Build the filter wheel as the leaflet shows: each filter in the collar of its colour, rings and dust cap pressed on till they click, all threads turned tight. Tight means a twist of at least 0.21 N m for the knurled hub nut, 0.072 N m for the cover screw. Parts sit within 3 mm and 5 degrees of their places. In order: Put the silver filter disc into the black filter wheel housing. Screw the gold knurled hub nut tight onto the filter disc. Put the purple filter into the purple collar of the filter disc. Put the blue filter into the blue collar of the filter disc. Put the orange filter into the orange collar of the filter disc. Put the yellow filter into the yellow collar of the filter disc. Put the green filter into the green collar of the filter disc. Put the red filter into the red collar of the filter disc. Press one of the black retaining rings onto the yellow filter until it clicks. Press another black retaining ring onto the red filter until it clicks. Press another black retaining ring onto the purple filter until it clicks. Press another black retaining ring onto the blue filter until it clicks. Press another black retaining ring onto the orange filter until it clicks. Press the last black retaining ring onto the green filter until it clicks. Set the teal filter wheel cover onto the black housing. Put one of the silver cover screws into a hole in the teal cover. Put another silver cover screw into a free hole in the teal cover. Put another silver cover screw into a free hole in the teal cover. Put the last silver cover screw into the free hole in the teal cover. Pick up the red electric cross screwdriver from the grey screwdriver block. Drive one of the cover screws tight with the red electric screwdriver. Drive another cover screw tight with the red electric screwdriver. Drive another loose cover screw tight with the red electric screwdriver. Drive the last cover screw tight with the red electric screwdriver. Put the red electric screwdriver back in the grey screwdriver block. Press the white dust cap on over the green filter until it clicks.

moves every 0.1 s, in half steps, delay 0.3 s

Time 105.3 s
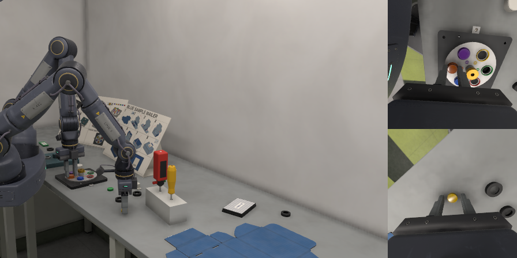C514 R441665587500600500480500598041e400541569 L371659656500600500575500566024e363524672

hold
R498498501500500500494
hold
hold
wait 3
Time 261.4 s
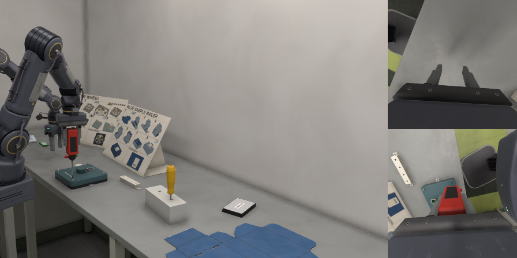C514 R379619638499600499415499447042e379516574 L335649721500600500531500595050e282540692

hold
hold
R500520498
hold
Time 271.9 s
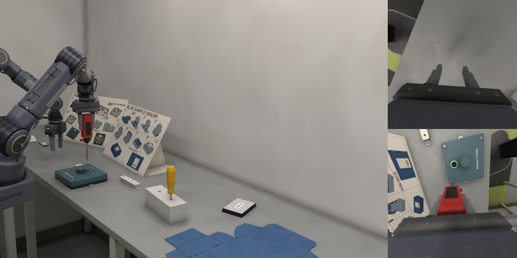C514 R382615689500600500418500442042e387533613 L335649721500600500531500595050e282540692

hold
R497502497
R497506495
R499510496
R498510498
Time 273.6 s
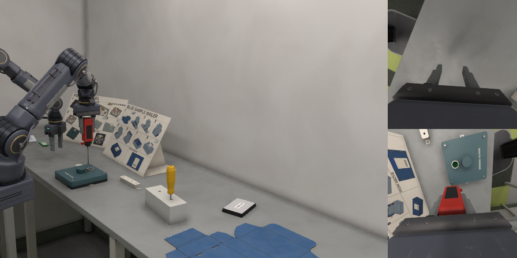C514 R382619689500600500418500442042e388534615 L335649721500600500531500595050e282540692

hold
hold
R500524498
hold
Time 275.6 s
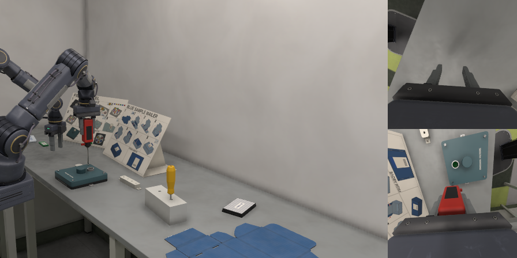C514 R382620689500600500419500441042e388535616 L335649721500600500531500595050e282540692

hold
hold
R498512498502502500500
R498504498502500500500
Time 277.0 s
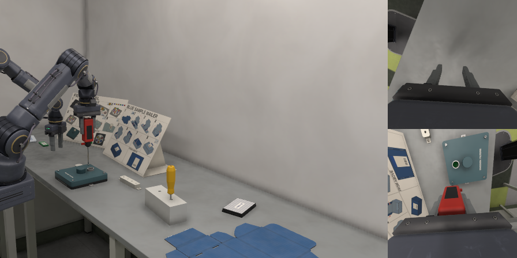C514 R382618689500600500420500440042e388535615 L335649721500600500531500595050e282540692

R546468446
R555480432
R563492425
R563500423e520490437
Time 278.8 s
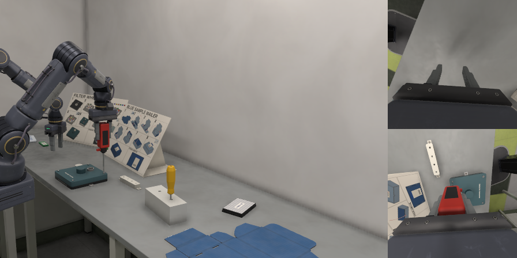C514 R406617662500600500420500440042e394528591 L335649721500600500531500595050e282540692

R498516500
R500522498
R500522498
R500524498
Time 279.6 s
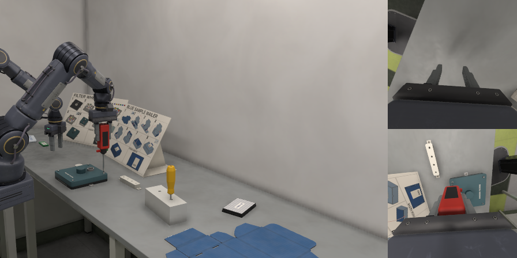C514 R406619662500600499420500440042e395528592 L335649721500600500531500595050e282540692

R498524498
hold
hold
hold
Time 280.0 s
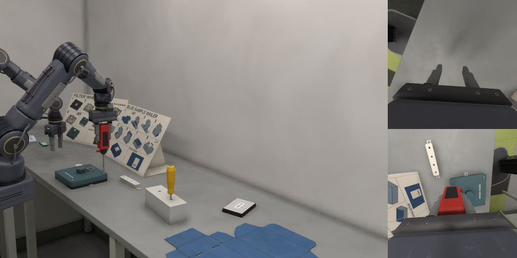C514 R406619662500600499420499440042e395528592 L335649721500600500531500595050e282540692

hold
R498524498
hold
hold
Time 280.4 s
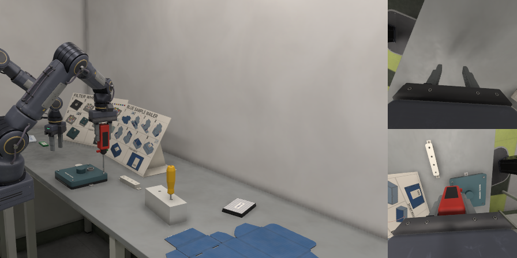C514 R406619662500600499420499440042e395528592 L335649721500600500531500595050e282540692

hold
R501524496
hold
hold
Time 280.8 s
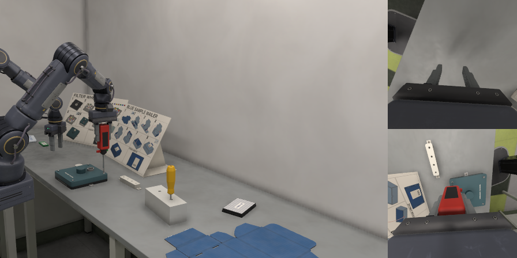C514 R406619662500600499420500440042e395528592 L335649721500600500531500595050e282540692

R498524498
hold
hold
hold
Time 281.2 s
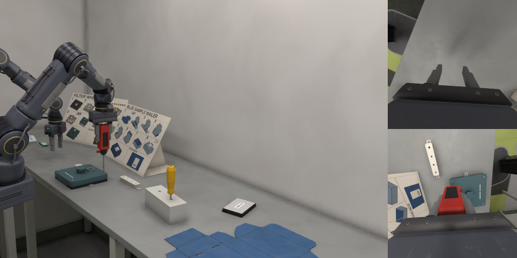C514 R406619662500600499420499440042e395529592 L335649721500600500531500595050e282540692

hold
hold
hold
R498522498
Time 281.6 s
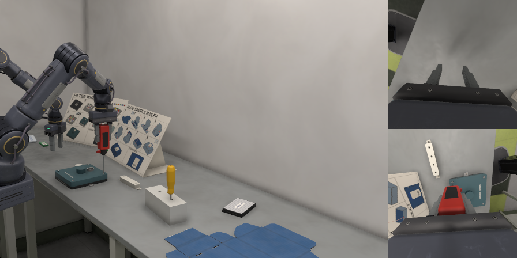C514 R406620662500600499420499440042e395529592 L335649721500600500531500595050e282540692

hold
hold
R498512498502502500500
R498506498502500500500
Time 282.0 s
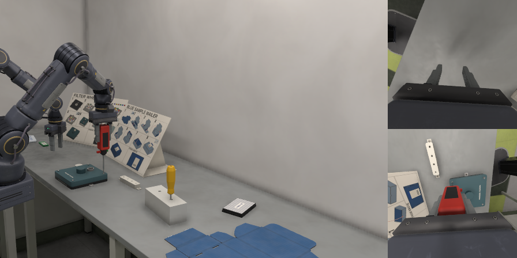C514 R406620662500600499421499438042e395529592 L335649721500600500531500595050e282540692

R498504498
hold
hold
R498504500502500500500
hold
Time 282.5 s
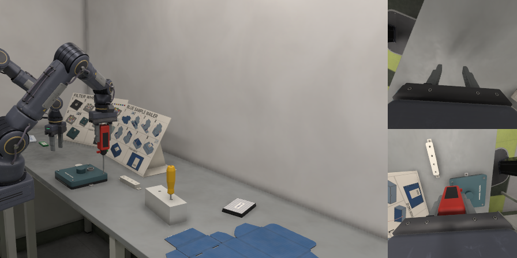C514 R406620662500600499422499438042e395529592 L335649721500600500531500595050e282540692

hold
R498492500 L524502485500490500500
R498480500 L550506468500482500500
R498472500 L578508451500474500500
R501468494 L588510443500468500500
R517466479 L597512439500466500500
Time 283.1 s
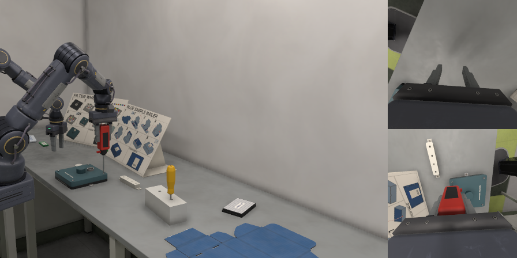C514 R406620662500600499422499438042e395528592 L339650719500600500527500596050e283540691

R537458461500502500500 L594512440500466500500
R556462440500504500500 L575510453500472500500
R569472425500504500500 L555506465500480500500
R576482420500504500500 L527502481500490498500
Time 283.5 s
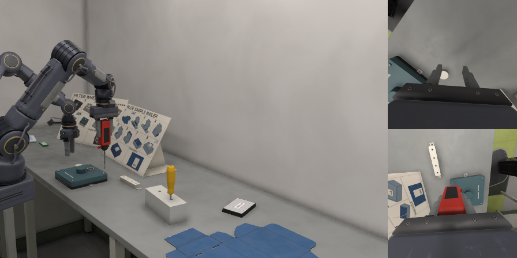C514 R408613660500600500421500438042e393527589 L357652708500600500505500600050e298543686

R579484419500504498500
R577488418498504498500
R576488420498504500500
R579488419500504500500
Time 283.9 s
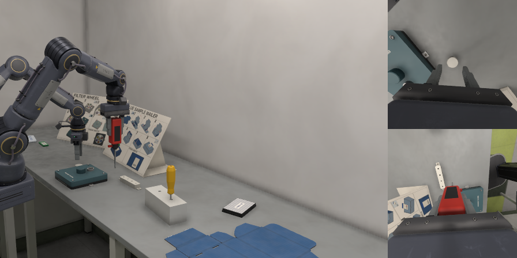C514 R423608645499600500420500440042e391524578 L367653701500600500493500600050e308547682

R576486420500504500500
R574486420500504498500
R574488420
R576488420500504500500
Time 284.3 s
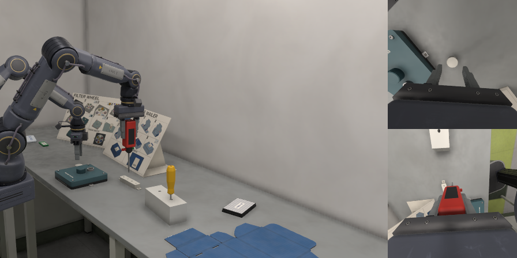C514 R440606628499600500418500443042e391523572 L367653702500600500493500600050e308547682

R576488420498504500500
R574488422498504498500
R572490423500504498500
R556494440
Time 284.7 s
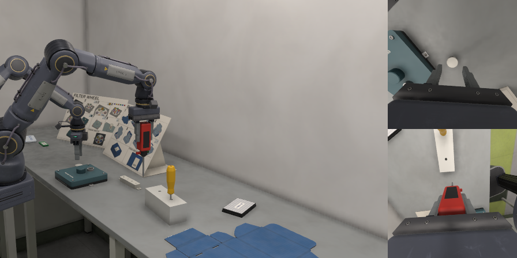C514 R457604611499600500417500445042e393525568 L367653702500600500493500600050e308547682

R538500457
R517500477
R504498493
hold
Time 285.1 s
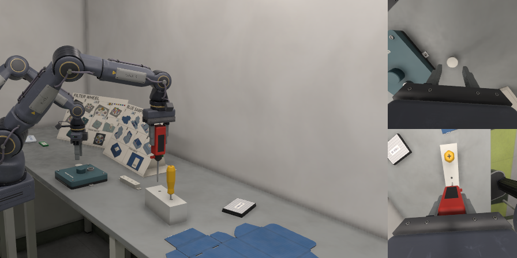C514 R471603597500600501415500447042e399530567 L367653702500600500493500600050e308547682

hold
hold
hold
L496500501
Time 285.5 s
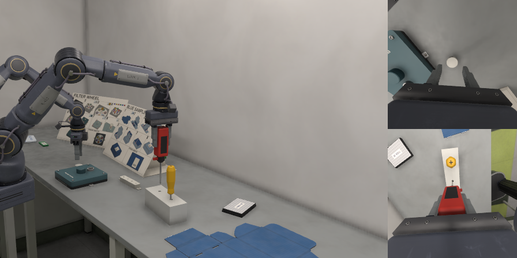C514 R473604595500600500415500447042e400531566 L367653702500600500493500600050e308547682

R494494501
hold
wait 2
R496514499
R496530499e511510494 L498498500
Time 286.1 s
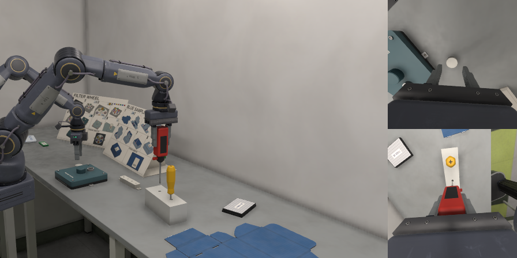C514 R472603596500600500415500447042e400531566 L367653702500600500493500600050e308547682

R496534499
R496524499
R496520499
R496516499
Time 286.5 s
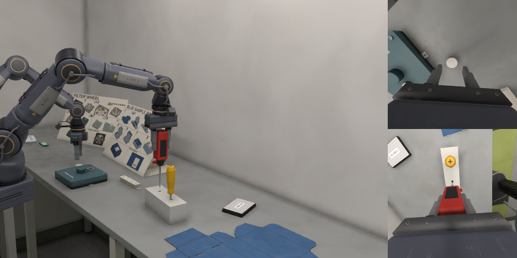C514 R472608596500600500415500447042e401532566 L367653702500600500493500600050e308547682

R496510499
hold
hold
hold
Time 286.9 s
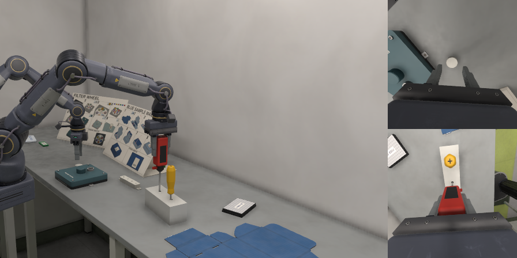C514 R472613596500600500415500447042e402533566 L367653702500600500493500600050e308547682

hold
R498518500
R498542500
R496564499
R498584500
R502578500500502502500
R498524500
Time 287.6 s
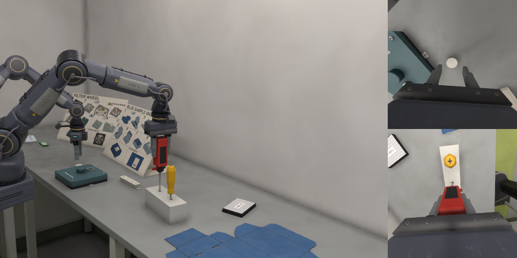C514 R472613596501600500416501447042e403533566 L367653702501600500493500600050e308547682

R494504499
hold
hold
hold
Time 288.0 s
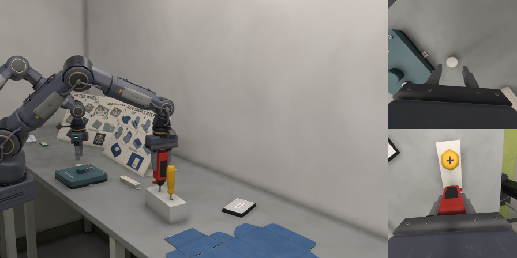C514 R472627596499600500415499447042e406537566 L368653702500600500493500600050e308547682

R496500499500500500516
hold
hold
hold
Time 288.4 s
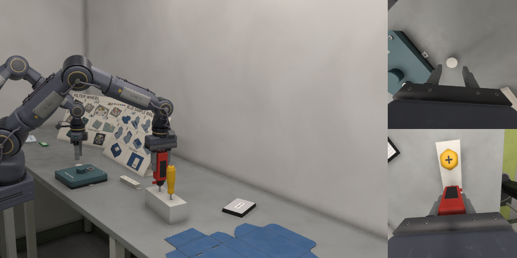C514 R472627596500600500415500447042e406537566 L367653702500600500493500600050e308547682

hold
hold
R496486499 L496508499
R496464499 L497524497
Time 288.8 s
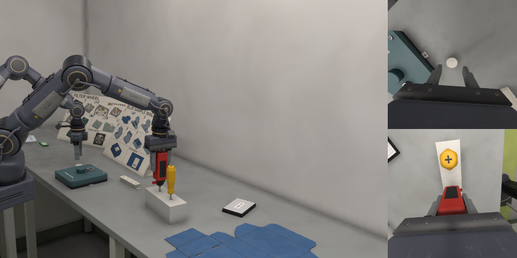C514 R472627596500600500415500447055e406537566 L367653702500600500493500600050e308547682

R498440500 L497536497
R498424500 L497540497
R498416502 L498536500
R496416501 L498530500
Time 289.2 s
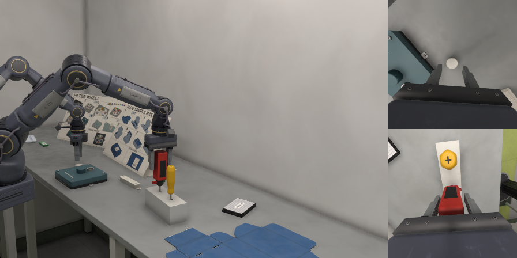C514 R472624596500600500415500447058e405536566 L367656702500600500493500600050e308548682

R488430518 L498520500500500500474
R473454549
R465480568
R466498564
